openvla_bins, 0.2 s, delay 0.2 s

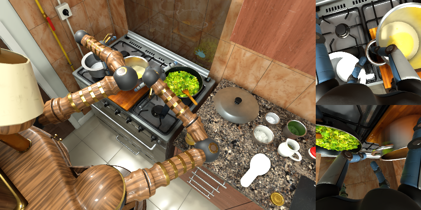R -14 -175 1174, 7 -17 98, -55 -83 -10, 23, tips 0 -21 179, 145 0 158, 1 22 178, -146 0 158. L -295 -313 1289, 41 19 89, 91 -3 -41, 29, tips 0 26 180, 146 0 157, 0 -23 179, -145 0 158. Camera 1946, -1 -55 -83

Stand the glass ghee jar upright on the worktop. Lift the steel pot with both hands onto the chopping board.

141 129 108 128 128 128 31 128 128 128 128 128 128 128 128 128 128 128 128 119 115 114 128 128 128 31 128 128 128 128 128 128 128 128 128 128 128 128
